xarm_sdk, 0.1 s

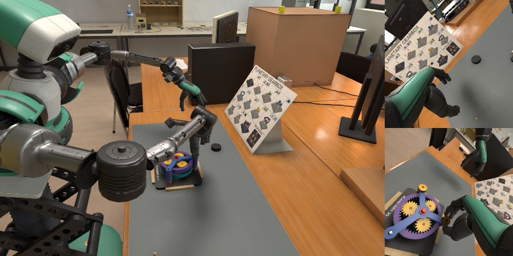R 558 1 827, 0 -1 -100, 12 99 -1, 21, tips 13 28 124, 24 64 125, 6 64 124, -10 43 56, -22 42 51. L 596 297 862, 0 0 -100, -96 28 0, 67, tips 15 -6 124, 24 -88 125, 6 -87 125, -10 -40 66, -21 -39 60. Base. Camera 401 -784 1377, 16 86 -49, 98 -17 2
right.set_servo_cartesian([557.7, 1.0, 827.4, -179.6, -0.1, 173.2])
right.set_gripper_position(184)
right.move_thumb(12.8, 28.1, 123.7)
right.move_index(23.9, 63.5, 124.8)
right.move_middle(6.0, 64.0, 123.6)
right.move_ring(-9.7, 43.3, 55.6)
right.move_little(-21.8, 41.7, 50.8)
left.set_servo_cartesian([596.0, 296.6, 861.8, -179.7, 0.0, -106.2])
left.set_gripper_position(590)
left.move_thumb(15.0, -5.9, 124.3)
left.move_index(23.8, -87.6, 125.3)
left.move_middle(6.0, -87.4, 125.2)
left.move_ring(-9.6, -40.1, 65.9)
left.move_little(-21.3, -39.4, 59.5)
base.move(0.0, 0.0, 0.0)

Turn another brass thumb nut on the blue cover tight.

right.set_servo_cartesian([558.0, 1.0, 826.0, -179.6, -0.2, 200.7])
right.set_gripper_position(165)
right.move_thumb(12.3, 29.8, 123.1)
right.move_index(23.7, 62.7, 124.7)
right.move_middle(6.1, 64.1, 123.5)
right.move_ring(-9.8, 43.5, 55.5)
right.move_little(-21.3, 41.3, 51.4)
left.set_servo_cartesian([596.1, 296.8, 861.0, -179.8, 0.0, -106.2])
left.set_gripper_position(588)
left.move_thumb(14.8, -5.8, 124.3)
left.move_index(23.8, -87.4, 125.3)
left.move_middle(6.0, -87.5, 125.1)
left.move_ring(-9.6, -40.1, 66.0)
left.move_little(-21.2, -39.5, 59.6)
